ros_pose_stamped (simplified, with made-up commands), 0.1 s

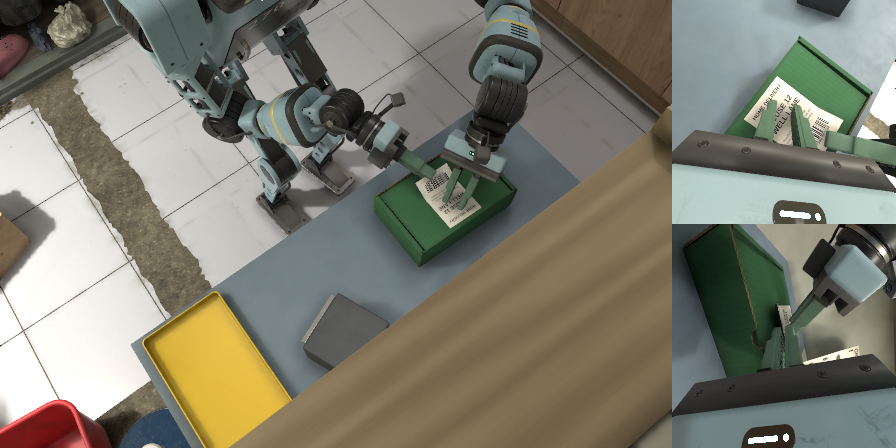R 542 -15 867, 94 22 -24, 25 -3 97, 5. L 616 -16 866, 18 -59 -79, -95 -30 0, 21. Base. Camera 891 -486 1914, -34 23 -91, 66 75 -6
right_pose: {position: {x: 0.5416, y: -0.0155, z: 0.8667}, orientation: {x: 0.515, y: 0.595, z: 0.499, w: 0.361}}
right_gripper: {position: 0.0047}
left_pose: {position: {x: 0.6161, y: -0.0164, z: 0.8659}, orientation: {x: 0.763, y: -0.559, z: 0.262, w: 0.195}}
left_gripper: {position: 0.0212}
base: {forward: 0.0000, left: 0.0000, turn_left: 0.000}

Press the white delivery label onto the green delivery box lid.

right_pose: {position: {x: 0.5424, y: -0.0160, z: 0.8657}, orientation: {x: 0.516, y: 0.596, z: 0.499, w: 0.360}}
right_gripper: {position: 0.0117}
left_pose: {position: {x: 0.6161, y: -0.0163, z: 0.8616}, orientation: {x: 0.764, y: -0.559, z: 0.258, w: 0.194}}
base: {forward: 0.0001, left: 0.0000, turn_left: 0.000}
